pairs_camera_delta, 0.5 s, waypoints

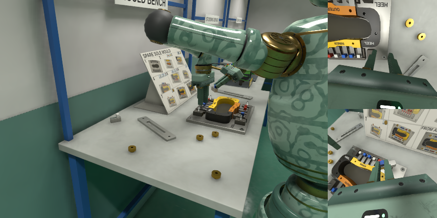R 274 -123 1125, -79 61 10, -17 -37 91, 12. L 166 -34 932, 5 94 33, -62 28 -73, 33. Base. Camera 409, 3 -93 -37

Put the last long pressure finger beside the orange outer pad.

R: position x=+40 y=+41 z=-99 rotation rx=+0.4 ry=-28.5 rz=-11.4 grip=-12 | L: position x=-115 y=-2 z=-2 rotation rx=+0.1 ry=-45.7 rz=-21.4 | base forward=+0 left=+0 turn_left=+0.0
